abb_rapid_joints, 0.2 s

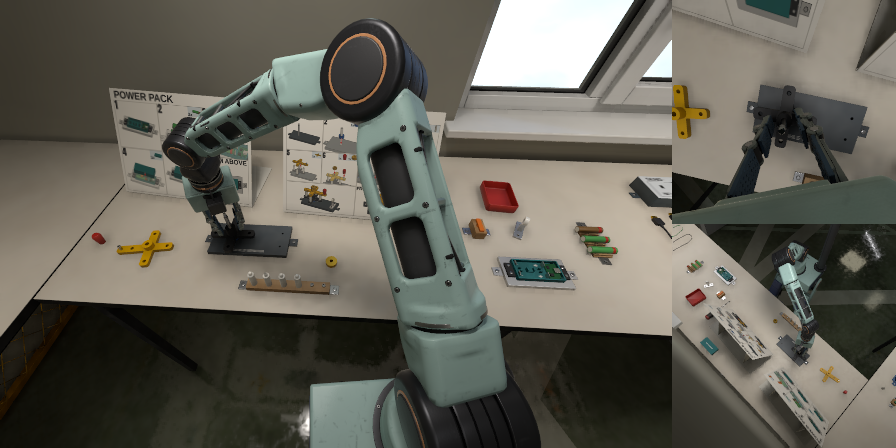R joints -9 48 49 91 -50 53 -125, 490 375 868, 18 7 -98, 34 -94 -1, 38. Torso joints 296. Base. Camera -2 130 1428, 65 -4 -76, -6 -100 0
MoveAbsJ [-8.8,47.8,48.6,90.8,-50.1,52.9,-125.2], vmax, fine, tool0;
g_MoveTo 38.4;
Set_torso [295.7];
Set_base [0.0,0.0,0.0];

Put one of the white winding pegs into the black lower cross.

MoveAbsJ [-7.0,45.0,50.6,92.7,-48.5,53.9,-126.9], vmax, fine, tool0;
g_MoveTo 22.4;
